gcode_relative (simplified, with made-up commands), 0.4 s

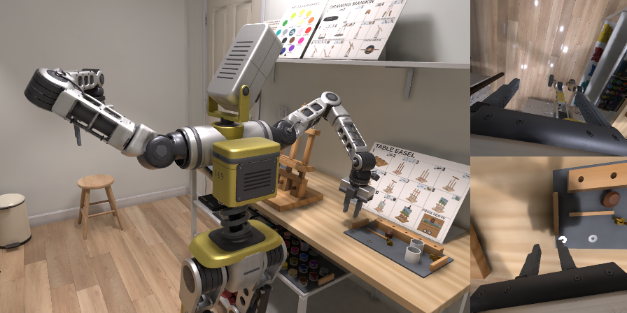R -105 -462 77, 14 -4 -99, -98 -15 -13, 32. L 382 315 329, 0 0 -100, 0 -100 0, 110. Base. Camera -783 502 612, 80 -52 -29, -54 -84 3

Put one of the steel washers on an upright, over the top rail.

T1 G91 G1 X-24.3 Y10.5 Z-31.2 A2.3 B6.5 C-7.7 S31.7
